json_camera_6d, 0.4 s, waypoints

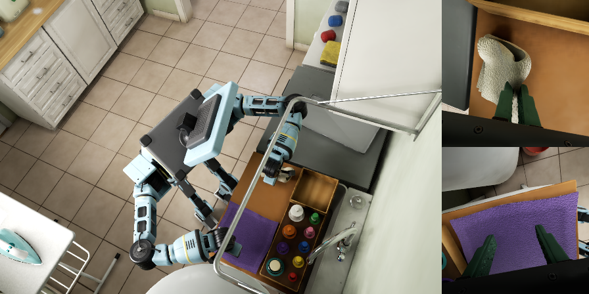R 42 444 1483, 16 47 87, -87 -34 35, 60. L 256 137 1619, 26 27 93, -39 91 -15, 9. Base. Camera 1596, -16 -47 -87
{"right": {"position": [0.042, 0.444, 1.483], "rotation": [-0.459, 0.813, -0.357, -0.874, -0.340, 0.348], "gripper": 0.060}, "left": {"position": [0.256, 0.137, 1.619], "rotation": [0.884, 0.322, -0.340, -0.389, 0.908, -0.152], "gripper": 0.009}, "base": [0.000, 0.000, 0.000]}

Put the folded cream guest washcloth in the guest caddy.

{"right": {"position": [0.043, 0.444, 1.483], "rotation": [-0.459, 0.813, -0.359, -0.874, -0.340, 0.348], "gripper": 0.060}, "left": {"position": [0.247, 0.078, 1.523], "rotation": [0.884, 0.325, -0.336, -0.441, 0.818, -0.370], "gripper": 0.007}, "base": [0.000, 0.000, 0.000]}
